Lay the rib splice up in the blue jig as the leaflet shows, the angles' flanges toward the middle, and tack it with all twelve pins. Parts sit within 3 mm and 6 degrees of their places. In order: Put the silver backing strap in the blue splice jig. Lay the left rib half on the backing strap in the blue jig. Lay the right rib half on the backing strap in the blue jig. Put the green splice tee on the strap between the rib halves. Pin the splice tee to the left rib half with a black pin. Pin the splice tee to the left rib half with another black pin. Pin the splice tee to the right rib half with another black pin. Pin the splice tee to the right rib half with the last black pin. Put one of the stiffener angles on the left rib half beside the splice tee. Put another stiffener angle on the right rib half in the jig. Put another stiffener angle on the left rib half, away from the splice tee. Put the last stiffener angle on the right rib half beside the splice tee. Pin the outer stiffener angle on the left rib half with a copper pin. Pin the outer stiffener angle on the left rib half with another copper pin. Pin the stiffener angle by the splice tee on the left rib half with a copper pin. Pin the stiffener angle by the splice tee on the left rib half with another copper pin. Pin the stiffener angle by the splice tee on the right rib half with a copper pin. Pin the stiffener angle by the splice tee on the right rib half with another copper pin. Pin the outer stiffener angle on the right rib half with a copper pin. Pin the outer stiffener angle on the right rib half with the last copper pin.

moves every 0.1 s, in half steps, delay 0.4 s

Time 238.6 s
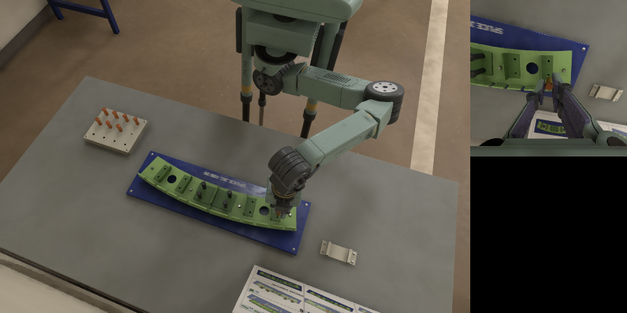C560 R524715333500600500599500488013e591672391

R500512500
R500512500
R500510500
R500512500
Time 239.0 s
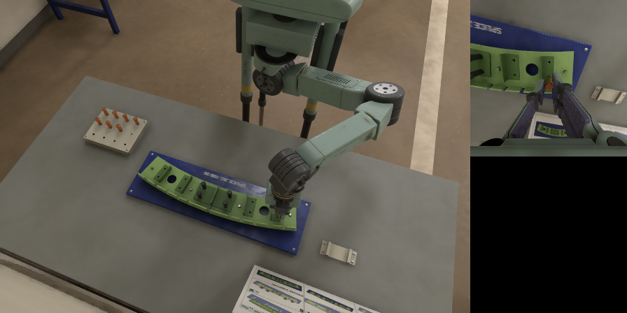C560 R524717333499600500599501488013e591674391

R500512500
R500510500
R500506500
hold
